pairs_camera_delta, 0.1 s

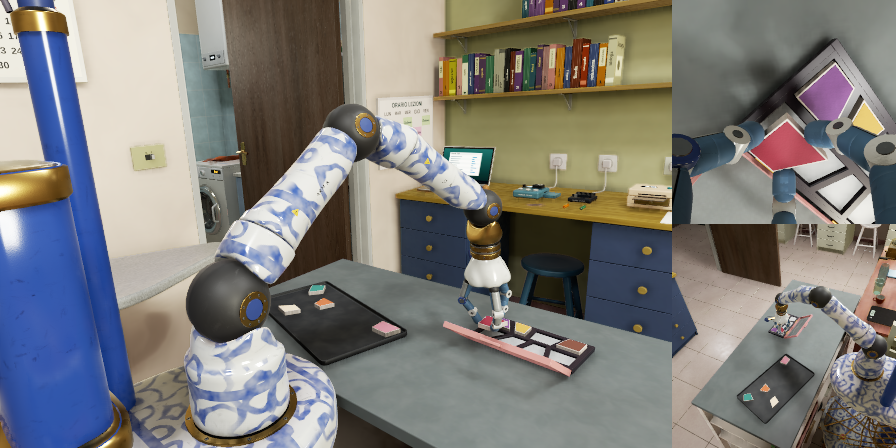R 331 204 984, 16 94 29, 87 1 -50, 34, tips 0 -25 146, 22 13 146, -22 13 146. Base. Camera 506, -6 -97 -25

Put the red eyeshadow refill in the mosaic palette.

position x=+2 y=+4 z=+1 rotation rx=+0.4 ry=+0.8 rz=-0.2 grip=-15 thumb thumb_x=+0 thumb_y=+3 thumb_z=-1 index index_x=-4 index_y=-3 index_z=-1 middle middle_x=+4 middle_y=-3 middle_z=-1 | base forward=+0 left=+0 turn_left=+0.0
